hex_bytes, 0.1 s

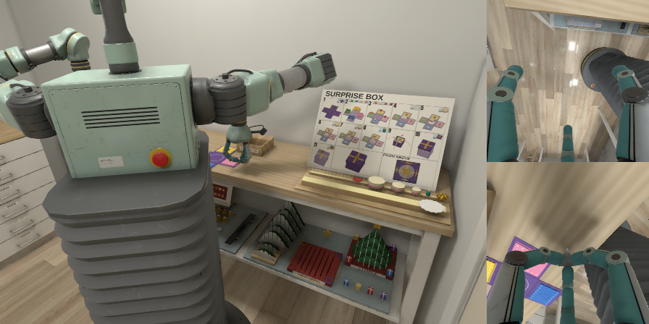R -32 484 986, 0 100 0, -42 0 -91, 14, tips 0 -16 132, 12 7 132, -13 7 132. L -565 286 1044, 0 100 0, 100 0 9, 142, tips 0 82 147, 71 -41 147, -71 -41 147. Base. Camera 1342, -2 44 90, 100 4 0

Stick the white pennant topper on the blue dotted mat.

7648017FF80E803713FFF800800800800800800800800800800800800800800800000800800800800800800800800800800800800
